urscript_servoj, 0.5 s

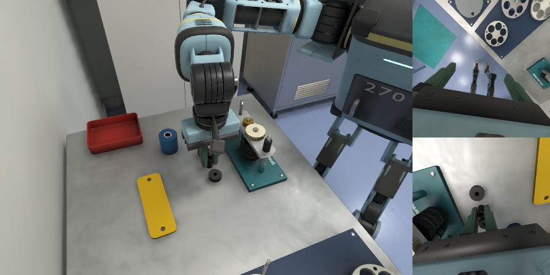R joints 130 53 -100 101 -85 87 -13, 525 -295 23, 0 0 -100, 86 -50 0, 15. L joints 151 30 -95 95 -63 98 -114, 482 130 216, 0 0 -100, 0 -100 0, 110. Torso joints 363. Base. Camera 837 -53 491, -55 -44 -71, -63 77 1
servoj([2.2662, 0.9219, -1.7460, 1.7564, -1.4812, 1.5100, -0.2191]) # right
rq_move(221) # right
servoj([2.6366, 0.5278, -1.6590, 1.6566, -1.0915, 1.7144, -1.9980]) # left
rq_move(0) # left
set_torso([0.363])
set_base([0.000, 0.000, 0.0000])

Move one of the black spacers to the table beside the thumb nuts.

servoj([2.2664, 0.9226, -1.7446, 1.7584, -1.4816, 1.5112, -0.2263]) # right
rq_move(186) # right
set_base([0.000, 0.000, 0.0002])
